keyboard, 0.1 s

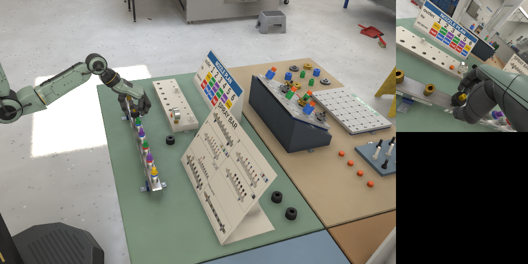R -238 859 1243, 0 100 0, 99 0 12, 42, tips 18 25 148, 31 87 150, 8 86 150, -14 48 76. Base. Camera 977, 2 61 79, 100 -3 0

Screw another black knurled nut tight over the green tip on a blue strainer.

> d1 r8 z10 thumb 0 -2 0 index 0 2 0 middle 0 2 0
